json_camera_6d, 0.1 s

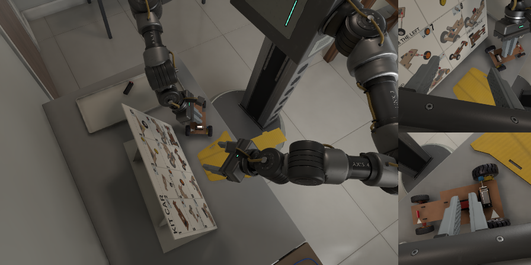R -2 -54 1116, 49 37 79, 1 90 -43, 14. L 46 68 855, -64 -6 77, 54 -75 39, 74. Base. Camera 1032, 6 -43 -90
{"right": {"position": [-0.002, -0.054, 1.116], "rotation": [0.870, -0.216, -0.443, 0.008, 0.905, -0.426], "gripper": 0.014}, "left": {"position": [0.046, 0.068, 0.855], "rotation": [-0.553, -0.661, -0.508, 0.536, -0.748, 0.391], "gripper": 0.074}, "base": [0.000, 0.000, 0.000]}

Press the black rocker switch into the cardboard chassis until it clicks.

{"right": {"position": [-0.002, -0.053, 1.118], "rotation": [0.870, -0.217, -0.443, 0.008, 0.905, -0.426], "gripper": 0.009}, "left": {"position": [0.047, 0.068, 0.855], "rotation": [-0.553, -0.661, -0.508, 0.536, -0.748, 0.391], "gripper": 0.074}, "base": [0.000, 0.000, 0.000]}
